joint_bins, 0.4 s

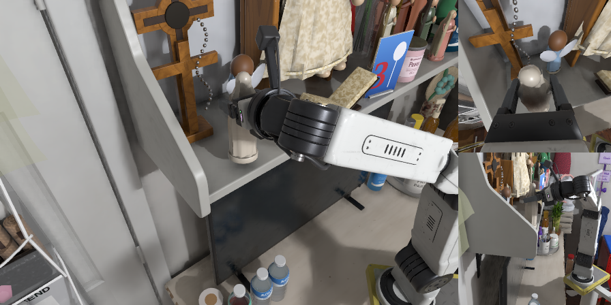R joints -24 6 57 112 -92 62, 530 -2 138, 51 -78 -35, -84 -55 0, 50. Camera 466 451 438, 14 -73 -67, -99 -16 -3

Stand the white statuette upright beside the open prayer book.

142 121 137 121 114 135 149
